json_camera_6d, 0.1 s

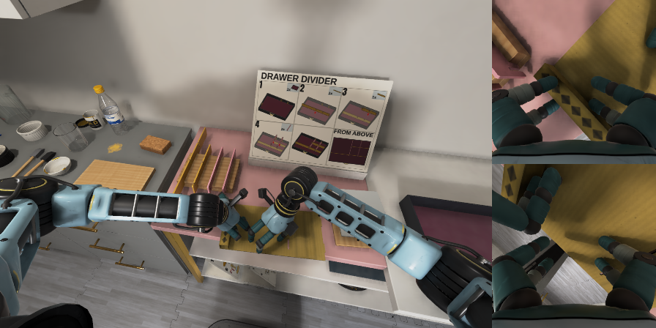R 56 215 602, -30 77 57, 77 -16 62, 65, tips 19 -41 125, 19 41 125, -19 41 125, -19 -40 125. L -37 164 660, 25 29 92, 62 68 -38, 40, tips 19 28 113, 19 -28 112, -19 -27 112, -19 29 113. Base. Head 10 49. Camera 620, 0 -66 -75
{"right": {"position": [0.056, 0.215, 0.602], "rotation": [-0.571, -0.617, 0.541, 0.766, -0.163, 0.622], "gripper": 0.065, "thumb": [0.019, -0.041, 0.125], "index": [0.019, 0.041, 0.125], "middle": [-0.019, 0.041, 0.125], "ring": [-0.019, -0.040, 0.125]}, "left": {"position": [-0.037, 0.164, 0.660], "rotation": [0.740, -0.672, 0.005, 0.623, 0.683, -0.382], "gripper": 0.040, "thumb": [0.019, 0.028, 0.113], "index": [0.019, -0.028, 0.112], "middle": [-0.019, -0.027, 0.112], "ring": [-0.019, 0.029, 0.113]}, "base": [0.000, 0.000, 0.000], "head": [0.173, 0.848]}

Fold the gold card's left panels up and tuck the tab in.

{"right": {"position": [0.057, 0.223, 0.610], "rotation": [-0.574, -0.612, 0.544, 0.755, -0.137, 0.641], "gripper": 0.075, "thumb": [0.019, -0.040, 0.125], "index": [0.019, 0.050, 0.127], "middle": [-0.019, 0.055, 0.126], "ring": [-0.019, -0.041, 0.124]}, "left": {"position": [-0.035, 0.166, 0.663], "rotation": [0.743, -0.669, 0.015, 0.621, 0.680, -0.389], "gripper": 0.041, "thumb": [0.019, 0.028, 0.113], "index": [0.019, -0.029, 0.113], "middle": [-0.019, -0.028, 0.111], "ring": [-0.019, 0.029, 0.112]}, "base": [0.000, 0.000, 0.000], "head": [0.172, 0.848]}
